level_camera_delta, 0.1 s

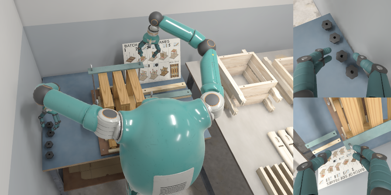R 68 943 1129, -10 99 2, -99 -11 11, 53, tips 0 -36 145, 12 34 147, -12 35 147. L -489 1276 831, -16 83 -54, -96 0 28, 53, tips 0 36 145, 12 -35 146, -12 -34 147. Base. Camera 1360, 5 76 65, 100 -7 0

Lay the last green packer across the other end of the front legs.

R541523500503464499501t500500500i500500500m500500500 L500500500500500500501t500500500i500499500m500500500 B500500500
